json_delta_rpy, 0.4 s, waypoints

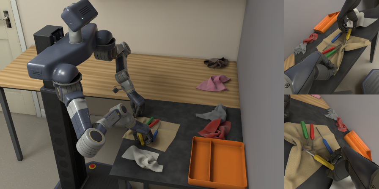R 376 -62 24, 1 -1 -100, 89 45 1, 29, tips 15 25 124, 21 69 126, 4 68 125, -13 70 122, -28 72 109. L 280 142 27, -2 -8 -100, -96 28 0, 0, tips 16 -45 124, 24 -50 126, 4 -46 125, -13 -47 122, -27 -49 109. Base. Camera 761 -1295 1129, -25 81 -54, 96 29 -1

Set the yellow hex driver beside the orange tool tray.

{"right": {"position": {"x": 0.0, "y": -0.1, "z": -6.7}, "grip": 0.29, "index": {"index_x": 0.0, "index_y": 0.1, "index_z": 0.0}, "middle": {"middle_x": 0.0, "middle_y": -0.2, "middle_z": -0.2}, "ring": {"ring_x": 0.0, "ring_y": 0.1, "ring_z": 0.0}, "little": {"little_x": 0.1, "little_y": -0.4, "little_z": -0.2}}, "left": {"thumb": {"thumb_x": 1.7, "thumb_y": -19.4, "thumb_z": -9.3}, "index": {"index_x": -4.2, "index_y": 14.4, "index_z": -5.7}, "middle": {"middle_x": 0.9, "middle_y": 4.7, "middle_z": -2.0}, "ring": {"ring_x": 0.0, "ring_y": 0.1, "ring_z": 0.0}}}
